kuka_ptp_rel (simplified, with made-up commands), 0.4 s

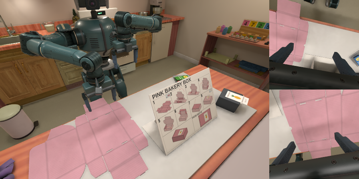R joints 107 31 -110 71 -72 83 37, 568 -207 1012, 1 2 -100, 0 -100 -2, 110. L joints 104 10 -82 80 -78 103 -107, 454 -10 1112, 0 0 -100, 0 100 0, 110. Torso joints 399. Base. Camera 1014 -313 1426, -67 42 -61, 54 84 -1

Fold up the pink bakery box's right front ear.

R: PTP_REL {A1 -0.04, A2 0.04, A3 0.00, A4 -0.06, A5 0.01, A6 -0.02, A7 -0.09}
L: PTP_REL {A1 -0.01, A2 -0.07, A3 -0.02, A4 -0.04, A5 -0.01, A6 0.01, A7 0.02}
SET_base({forward 6.0, left -6.0, turn_left 0.20})
